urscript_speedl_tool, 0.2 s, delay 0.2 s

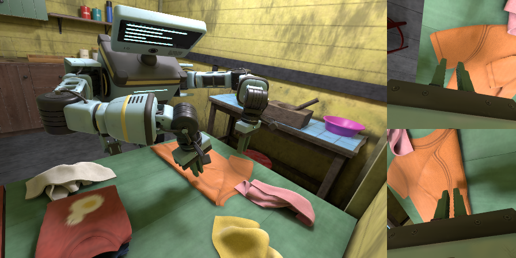R 59 370 500, 29 92 25, -70 38 -60, 10. L 238 356 651, 0 100 0, -71 0 -71, 22. Base. Camera 1203, 5 41 91, 99 -12 0

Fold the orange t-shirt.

speedl(in_tool([-0.127, -0.073, -0.007, -0.31, 0.02, 0.00]), a=5) # right
rq_move(219) # right
speedl(in_tool([0.012, -0.018, 0.002, 0.00, 0.00, -0.18]), a=5) # left
rq_move(198) # left
set_base([0.000, 0.000, 0.00])
